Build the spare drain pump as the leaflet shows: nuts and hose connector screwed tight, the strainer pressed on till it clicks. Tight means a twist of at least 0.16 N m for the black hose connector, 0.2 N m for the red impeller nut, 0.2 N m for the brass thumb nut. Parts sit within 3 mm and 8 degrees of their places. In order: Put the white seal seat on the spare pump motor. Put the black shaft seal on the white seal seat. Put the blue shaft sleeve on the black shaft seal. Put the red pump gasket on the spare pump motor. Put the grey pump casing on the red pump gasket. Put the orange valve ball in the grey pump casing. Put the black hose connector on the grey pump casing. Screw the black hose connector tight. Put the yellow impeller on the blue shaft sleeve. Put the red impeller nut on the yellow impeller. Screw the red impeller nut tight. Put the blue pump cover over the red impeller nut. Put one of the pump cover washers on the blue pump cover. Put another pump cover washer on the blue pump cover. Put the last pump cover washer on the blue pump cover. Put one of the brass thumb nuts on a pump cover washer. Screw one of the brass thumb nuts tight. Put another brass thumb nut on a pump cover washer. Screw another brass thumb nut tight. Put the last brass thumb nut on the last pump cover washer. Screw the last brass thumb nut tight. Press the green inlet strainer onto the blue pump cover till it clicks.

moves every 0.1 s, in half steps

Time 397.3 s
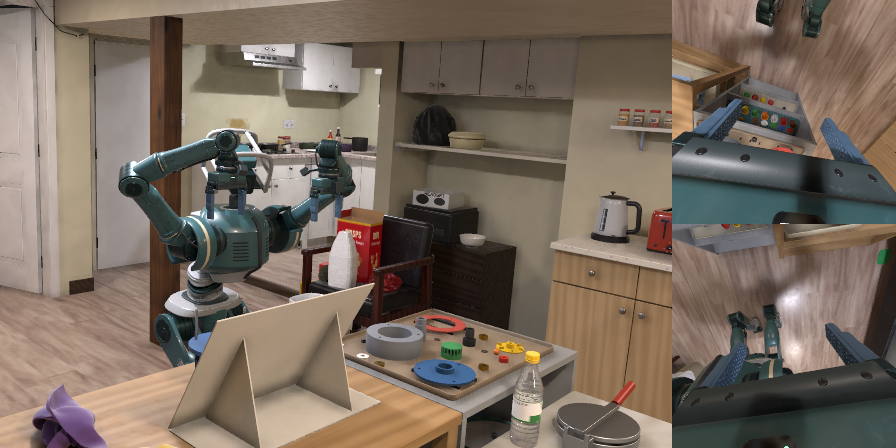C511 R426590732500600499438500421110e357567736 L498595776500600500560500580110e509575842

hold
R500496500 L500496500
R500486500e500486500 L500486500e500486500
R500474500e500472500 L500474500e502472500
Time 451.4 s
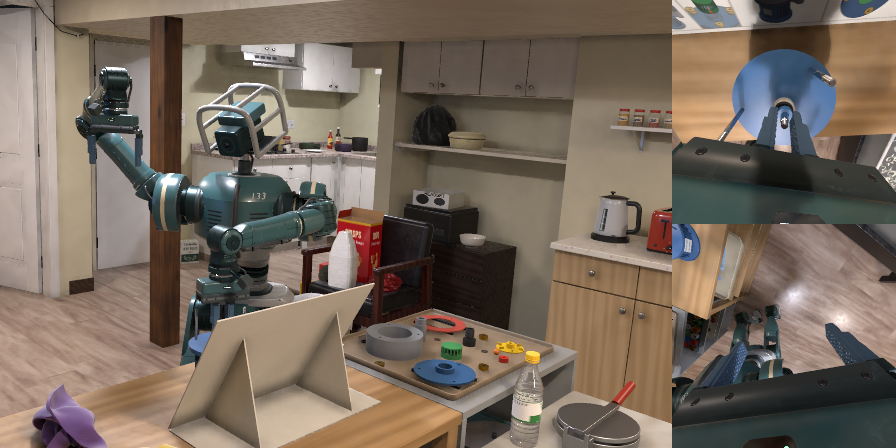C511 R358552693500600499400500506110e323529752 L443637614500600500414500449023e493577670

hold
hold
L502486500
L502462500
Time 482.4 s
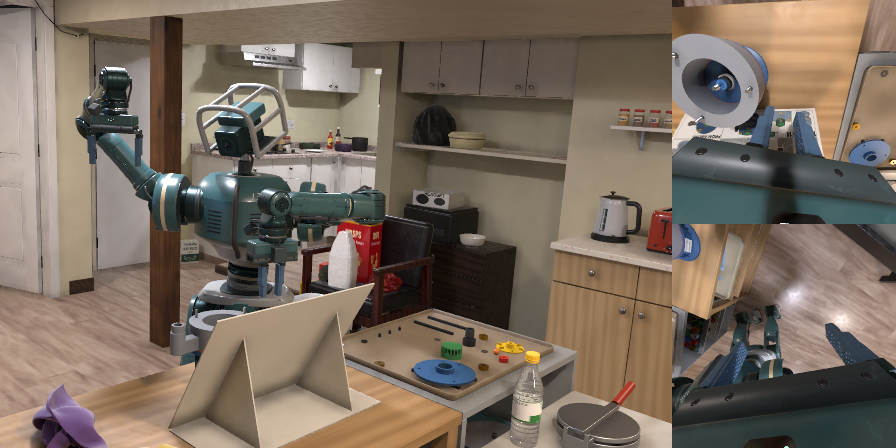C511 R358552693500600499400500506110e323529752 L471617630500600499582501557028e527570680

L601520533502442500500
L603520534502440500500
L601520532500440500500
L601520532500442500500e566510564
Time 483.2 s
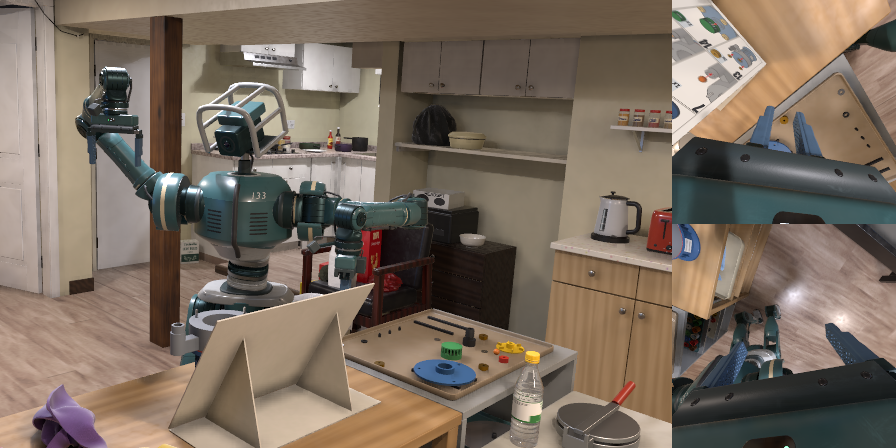C511 R358552693500600499400500506110e323529752 L515626645500600500508500600028e557576707

L599520531500442500500
L601520532500442500500
L603520532500442500500
L601518532500442500500
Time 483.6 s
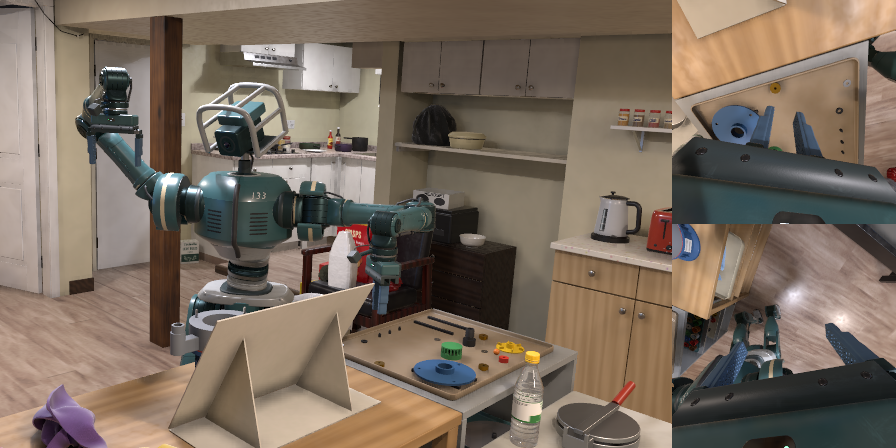C511 R358552693500600499400500506110e323529752 L537630652500600499465501594028e564581722

L601518533500442500500
L601520533500442500500
L603520532500440500500
L601520532500440500500
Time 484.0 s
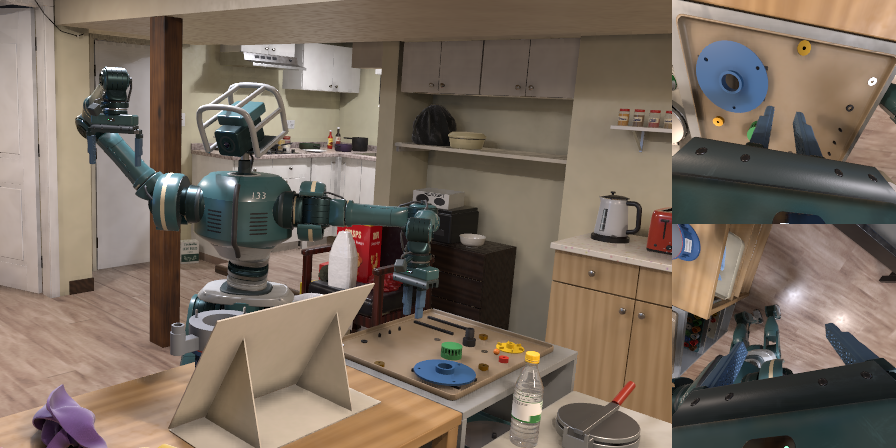C511 R358552693500600499400500506110e323529752 L559635659500600499428500570028e567584734

L601520532500442500500
L601520532500442500500
L601520532502442500500
L603520532500442498500
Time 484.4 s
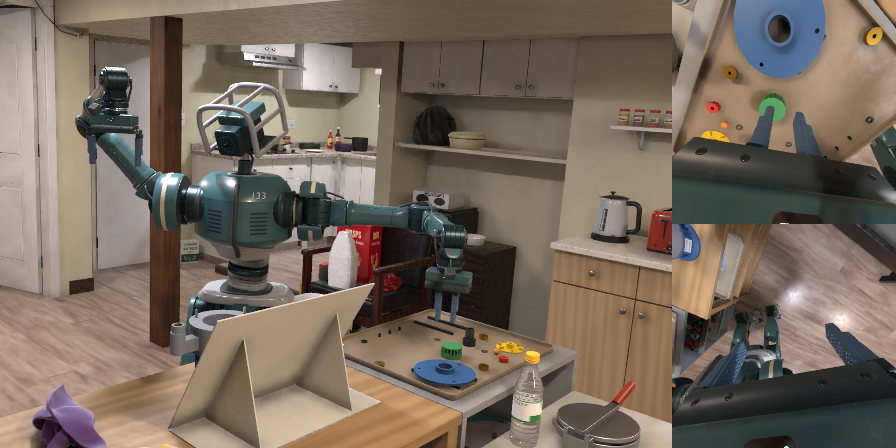C511 R358552693500600499400500506110e323529752 L581639666499600500405500532028e568585740

L603518532500442498500
L601520533500442500500
L601520532500442500500
L596522530500444498500
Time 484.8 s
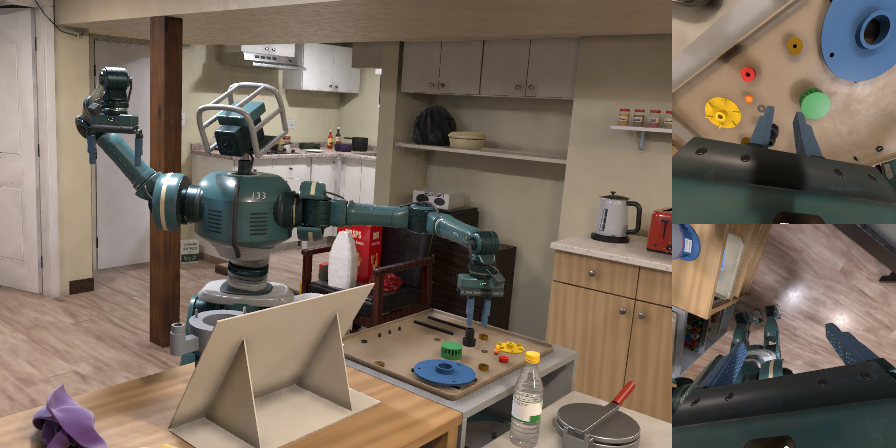C511 R358552693500600499400500506110e323529752 L603643674499600500401499489028e568585740

L582524525500448498500
L559532519500462500500
L535542509500482500500
L516546504
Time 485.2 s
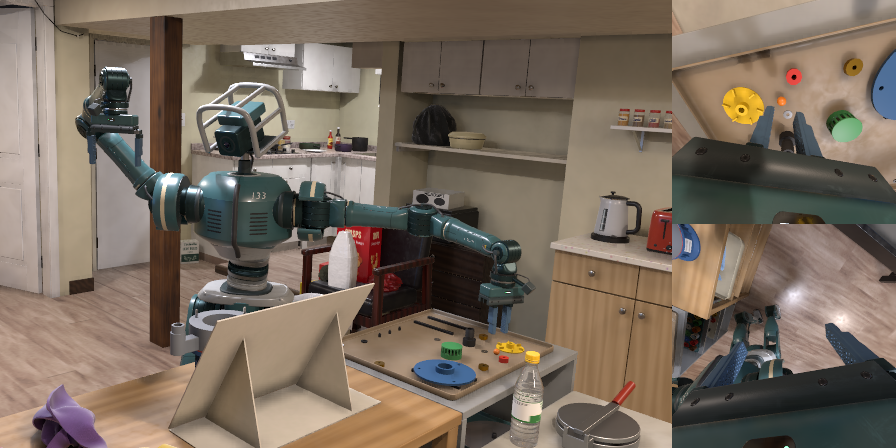C511 R358552693500600499400500506110e323529752 L616650678499600500408499461028e568586734

L504542501
L500532500
L500522500
L500512500
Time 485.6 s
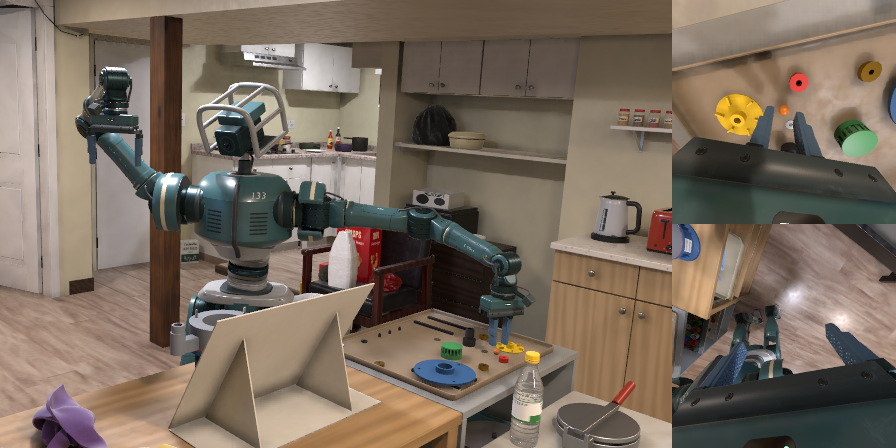C511 R358552693500600499400500506110e323529752 L617657678500600500408500462028e567587732

hold
L499502498
hold
L500500500
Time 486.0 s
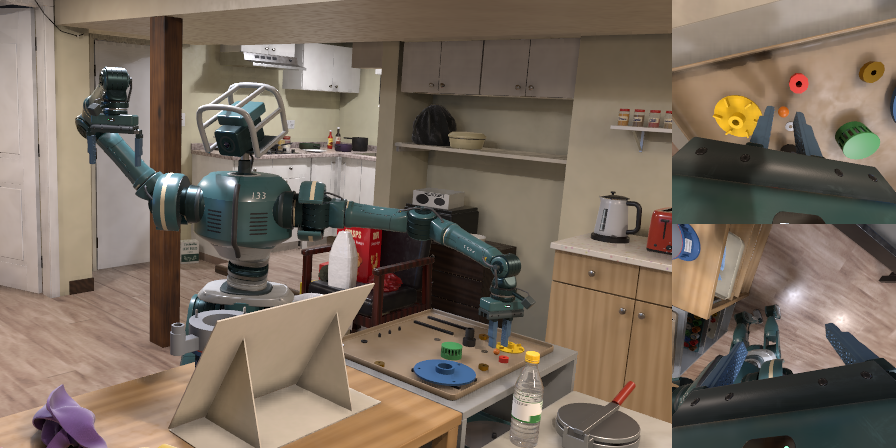C511 R358552693500600499400500506110e323529752 L617658678500600500408500462028e567587732

hold
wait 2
L499504504500494500500
L497510505500490500500
L497518505500492500500
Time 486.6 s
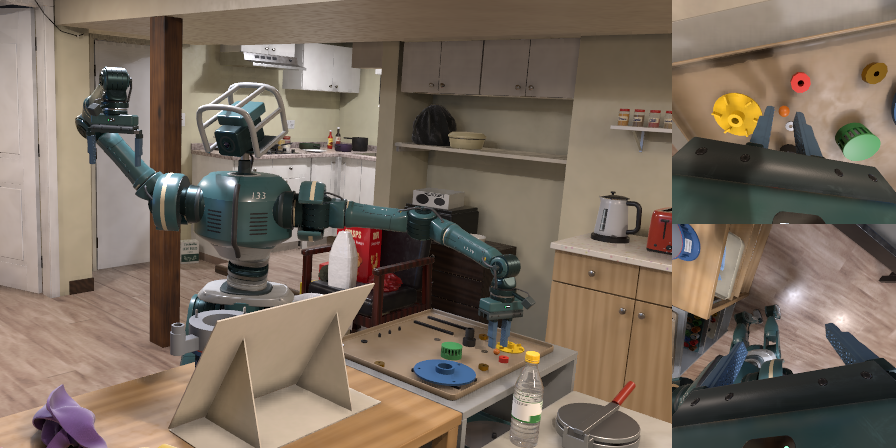C511 R358552693500600499400500506110e323529752 L617659679500600500409500458028e567587733

L499522504
L500520502
L500516500
L500508500
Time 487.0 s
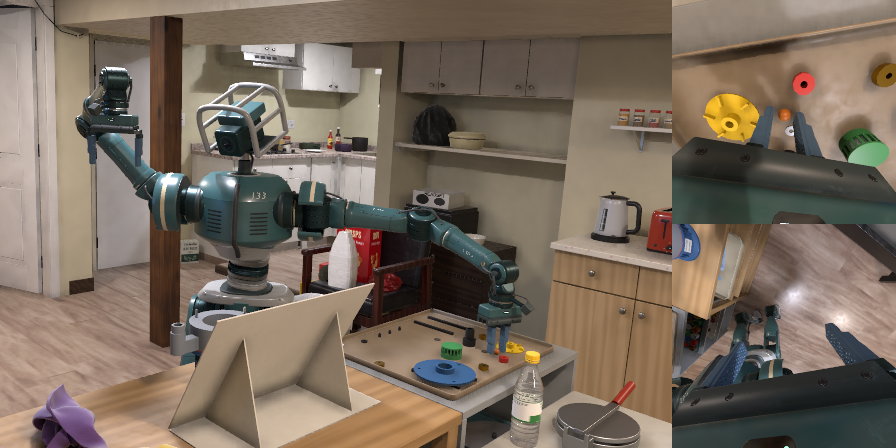C511 R358552693500600499400500506110e323529752 L616663679500600500410500457028e567588732

hold
hold
L500500500500500500484
hold
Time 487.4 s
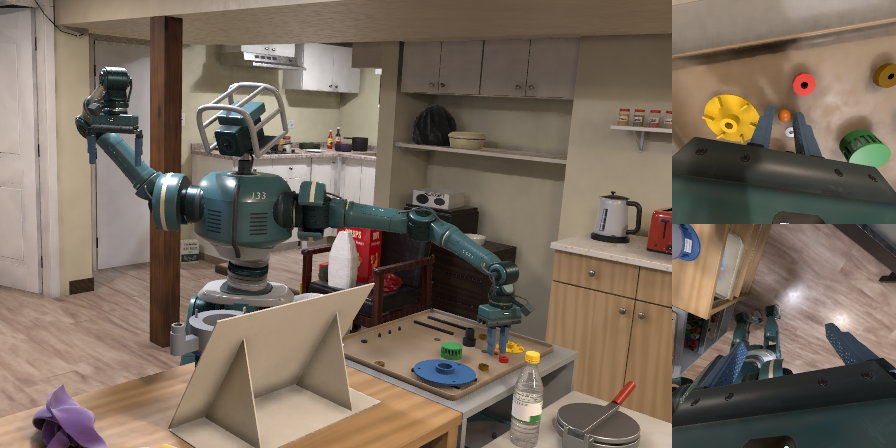C511 R358552693500600499400500506110e323529752 L616663679500600500410500457023e567588732

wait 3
L500500500500500500495
hold
hold
L500482500
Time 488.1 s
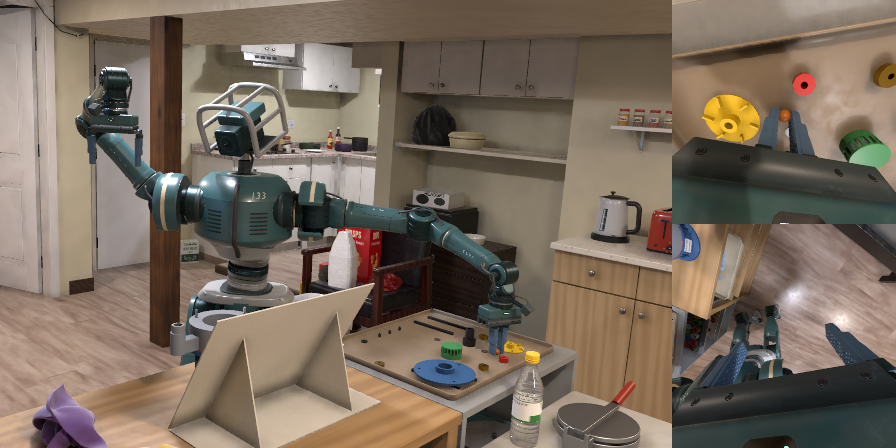C511 R358552693500600499400500506110e323529752 L616663679500600500410500457016e567588732

L500462500
L497446503
L491440504
L481452512
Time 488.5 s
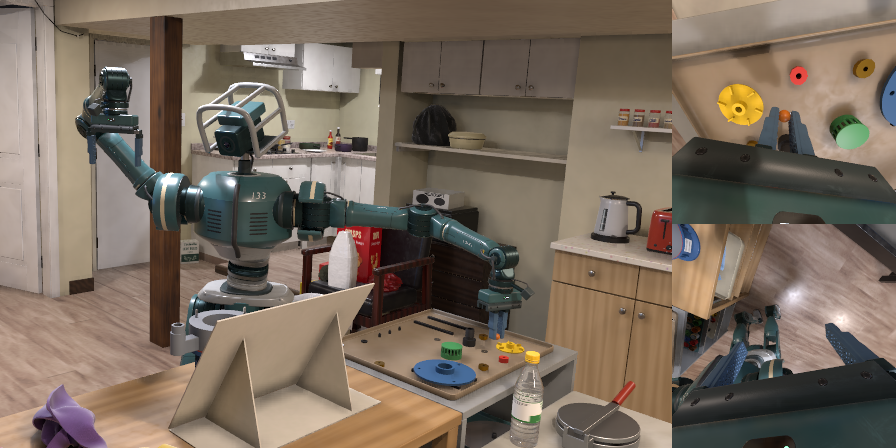C511 R358552693500600499400500506110e323529752 L615652680500600500410500457016e568586737

L471468516
L471484516
L479494511
L488500505
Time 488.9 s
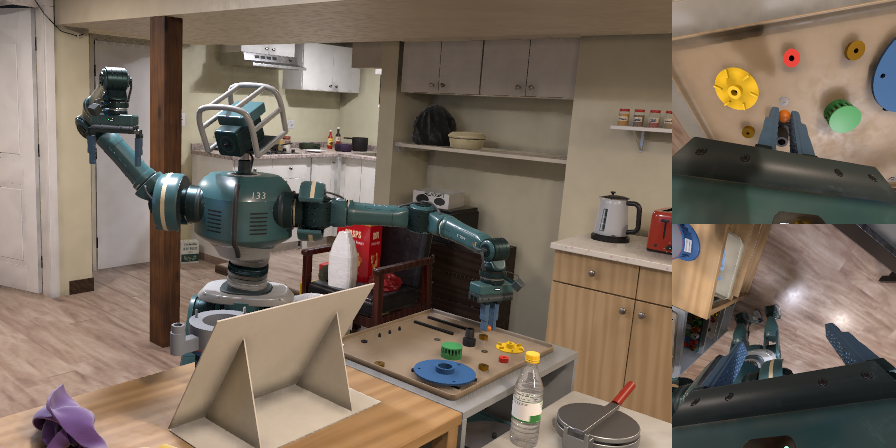C511 R358552693500600499400500506110e323529752 L610649683500600500410500457016e569585745

hold
hold
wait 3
L500502500
hold
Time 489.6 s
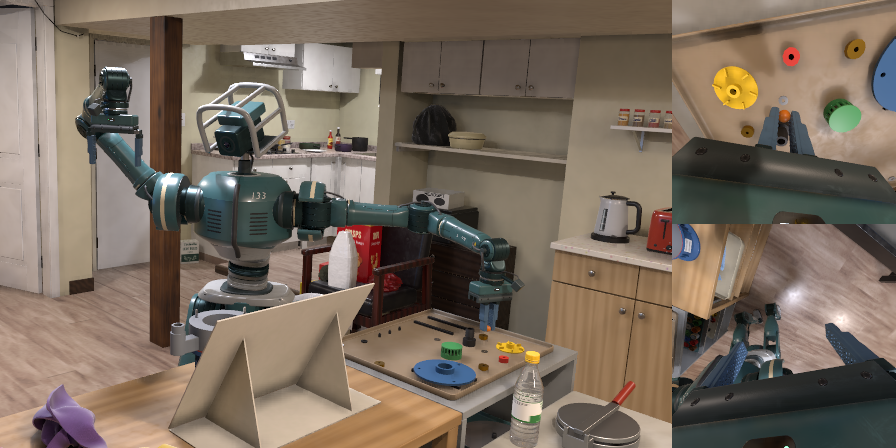C511 R358552693500600499400500506110e323529752 L610649683500600500410500457016e569585745

hold
hold
B500499496
B502495484
B504490467
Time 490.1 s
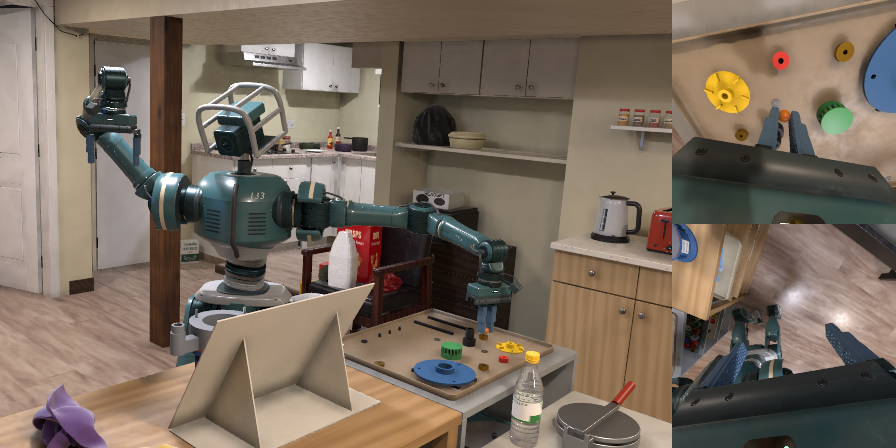C511 R355552695499600499400500509110e322529754 L606649677500600500408500460016e567585742

B506485451
B506481440
B507479434
B507479434
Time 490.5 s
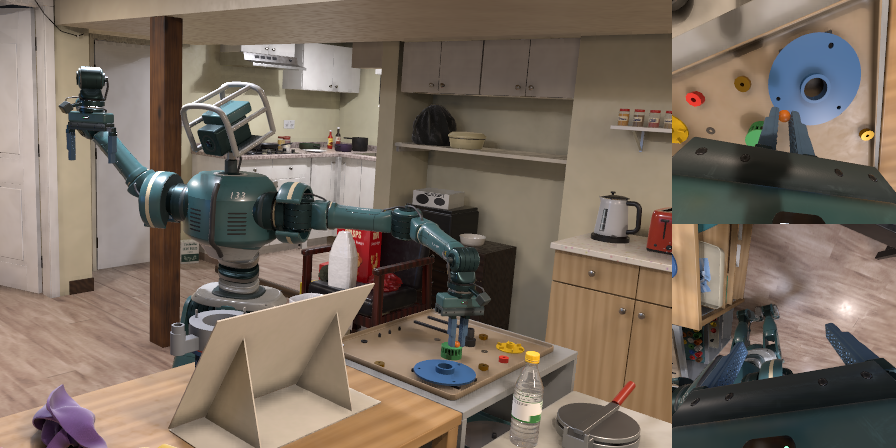C511 R335552708500600499404500527110e315529771 L579649646500600500403500477016e554585718

B507481438
B505484448
B504488462
B502494479
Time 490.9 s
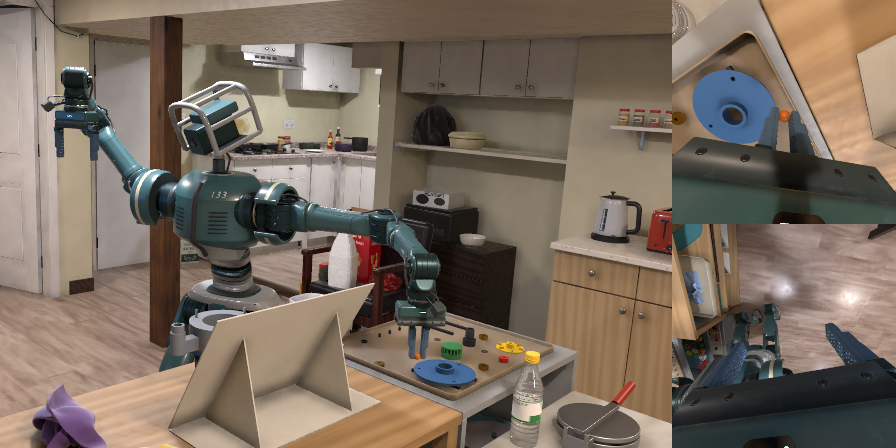C511 R322552721500600499409500540110e310529788 L555649625500600500400500491016e539585698

hold
hold
hold
hold
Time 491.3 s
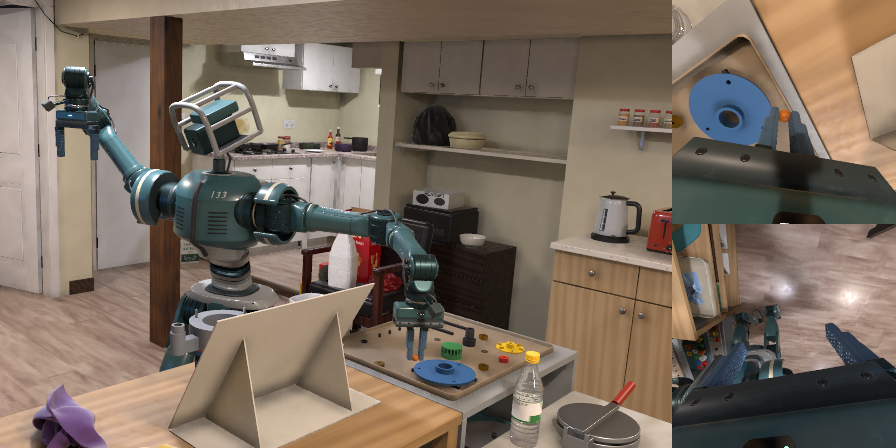C511 R322552721500600499409500541110e310529789 L555649624500600500400500491016e538585697

hold
hold
hold
L498476500
L496448501
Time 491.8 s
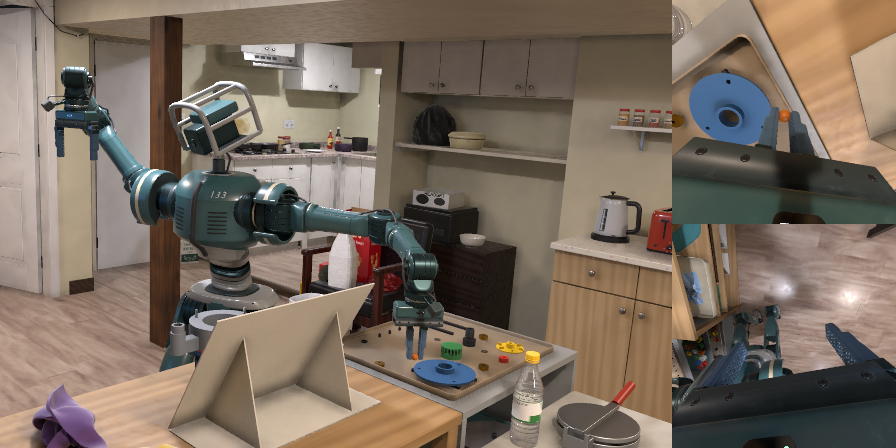C511 R322552721500600500409500541110e310529789 L554647624500600500400500491016e538585697

L485422502
L470408505
L451408506
L434416508500498500500
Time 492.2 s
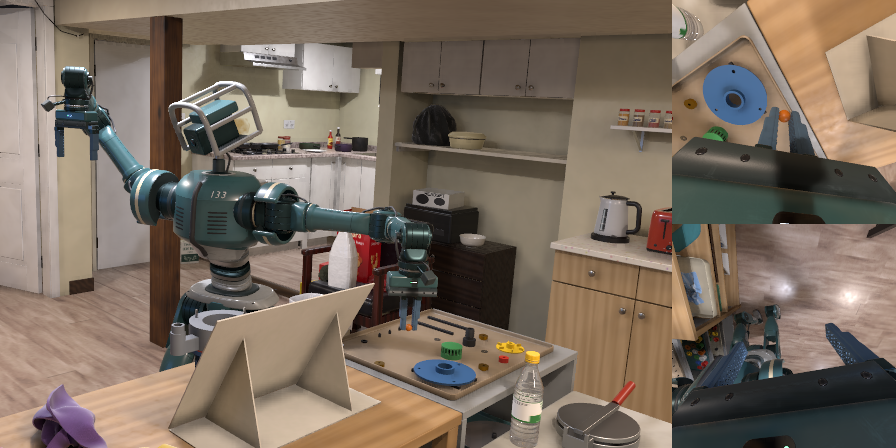C511 R322552721500600500409500541110e310529789 L548629625500600500400500491016e538585699

L417430510500496500500
L404446511502496500500
L396462511502496500500
L392472512501496502500
